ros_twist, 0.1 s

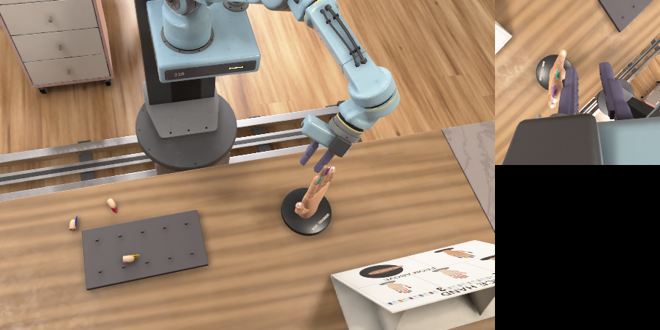R 719 165 286, 29 -51 -81, -50 -80 32, 24. Base. Camera 1141 -174 1129, -46 20 -87, 23 97 10

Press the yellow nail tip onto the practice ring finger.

twist: {linear: {x: 0.024, y: -0.246, z: -0.108}, angular: {x: -0.52, y: 0.86, z: 0.80}}
gripper: {position: 0.024}
cmd_vel: {linear: {x: 0.000, y: 0.000}, angular: {z: 0.00}}
